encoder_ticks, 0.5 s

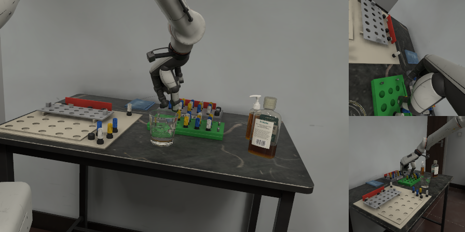R joints 41 45 73 33 42 -107, 707 -436 828, 11 -27 -96, 94 33 1, 21, tips 21 36 177, 22 95 179, 9 62 103, -14 58 91, -30 57 82. Torso joints 428. Base. Camera -288 -203 1078, 93 -24 -27, -22 -97 9
2510,2557,2881,2421,2531,832,21,21,36,177,22,95,179,9,62,103,-14,58,91,-30,57,82,428,0,0,2048

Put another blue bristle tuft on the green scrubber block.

2438,2395,3148,2546,2415,774,21,21,36,177,22,96,179,9,61,105,-14,58,93,-30,56,85,428,0,0,2048
